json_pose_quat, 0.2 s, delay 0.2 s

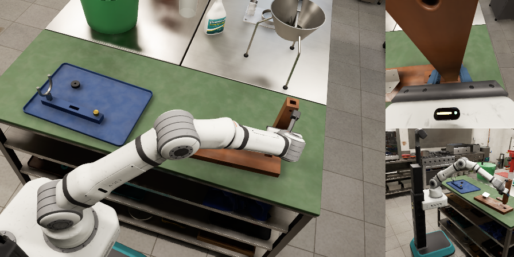R 613 -495 180, 74 15 -65, 18 -98 -2, 40. Base. Camera -197 -409 1124, 58 16 -80, 38 -92 10
{"arm": {"position": [0.613, -0.495, 0.180], "rotation": [0.048, -0.906, -0.079, -0.413], "gripper": 0.040}, "base": [0.000, 0.000, 0.000]}

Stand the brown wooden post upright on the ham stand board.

{"arm": {"position": [0.615, -0.503, 0.156], "rotation": [0.037, -0.903, -0.089, -0.420], "gripper": 0.000}}
